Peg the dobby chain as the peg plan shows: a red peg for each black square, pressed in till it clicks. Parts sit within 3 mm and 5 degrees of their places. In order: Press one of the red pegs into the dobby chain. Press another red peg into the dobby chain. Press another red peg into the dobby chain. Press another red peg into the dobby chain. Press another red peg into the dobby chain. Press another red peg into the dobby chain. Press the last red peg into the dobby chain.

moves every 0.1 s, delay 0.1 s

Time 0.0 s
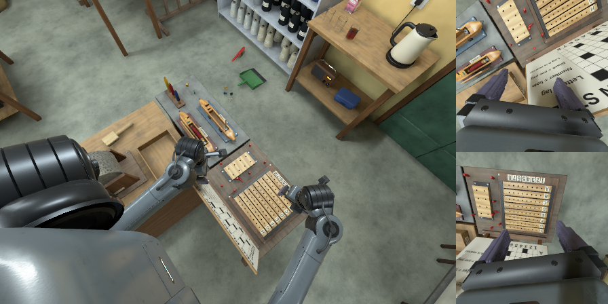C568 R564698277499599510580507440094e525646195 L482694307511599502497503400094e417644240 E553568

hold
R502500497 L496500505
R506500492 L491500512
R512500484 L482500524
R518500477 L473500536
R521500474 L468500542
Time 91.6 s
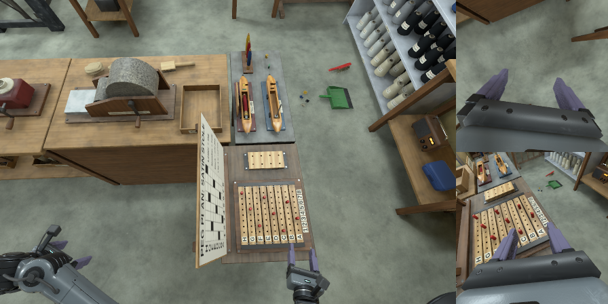C568 R563697238520555581597500476060e606617161 L371696233503599511589503455094e449653190 E488568

hold
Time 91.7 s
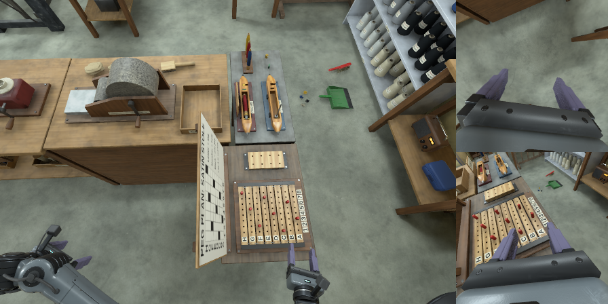C568 R563697238520555581597500476060e606617161 L371696233503599511589503455094e449653190 E488568

done
